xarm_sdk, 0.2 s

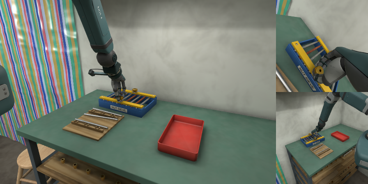R 645 -175 76, -2 -9 -100, 98 -19 -1, 22, tips 16 26 124, 24 63 125, 6 63 126. Base. Camera -113 -331 393, 93 8 -36, 9 -100 0
arm.set_servo_cartesian([645.2, -174.6, 75.8, -179.6, 5.1, 79.3])
arm.set_gripper_position(195)
arm.move_thumb(16.4, 25.9, 123.8)
arm.move_index(24.2, 62.6, 125.1)
arm.move_middle(6.2, 63.2, 125.8)
base.move(0.0, 0.0, 0.0)

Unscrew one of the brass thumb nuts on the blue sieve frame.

arm.set_servo_cartesian([643.6, -172.8, 76.2, -179.2, 16.1, 94.4])
arm.set_gripper_position(66)
arm.move_thumb(16.4, 37.3, 121.0)
arm.move_index(22.6, 54.1, 122.5)
arm.move_middle(5.6, 54.5, 122.4)
